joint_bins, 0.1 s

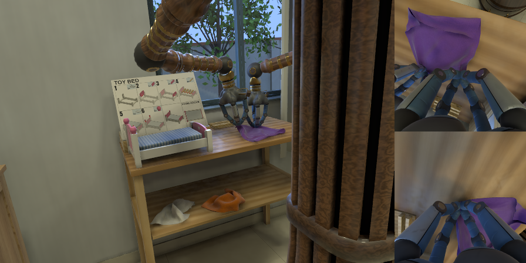R joints 44 73 -103 82 75 -75 -115, 743 -275 780, 0 0 -100, -92 40 0, 4, tips 0 -11 180, 11 0 180, 0 13 180, -13 0 180. L joints 14 71 -95 83 76 -72 41, 674 -127 831, -1 -21 -98, -88 47 -9, 0, tips 0 11 178, 10 2 176, 1 -8 179, -10 0 179. Torso joints 344. Base. Camera -445 514 1144, 90 -34 -26, -37 -92 -8

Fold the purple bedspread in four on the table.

128 128 128 128 128 128 128 0 128 128 128 128 128 127 128 128 128 128 128 128 128 128 128 128 128 128 128 0 128 128 128 128 128 128 128 128 128 128 128 128 128 128 128 128
